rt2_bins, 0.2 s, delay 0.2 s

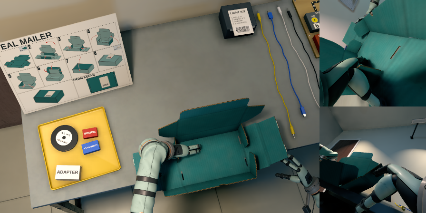R 390 -249 830, 60 73 -34, 48 1 87, 81, tips 13 -11 103, 17 87 105, 3 90 105. L 521 76 797, 19 -2 -98, 4 100 -2, 81, tips 13 31 89, 18 -111 90, 3 -111 91. Base. Camera 219 216 2143, 34 -8 -94, -23 -97 0

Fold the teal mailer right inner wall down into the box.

0 127 145 139 156 137 133 0 128 128 128 128 128 128 128 128 128 128 128 128 128 128 128 0 128 128 128 128 128 128 128 128 128 128 128 128
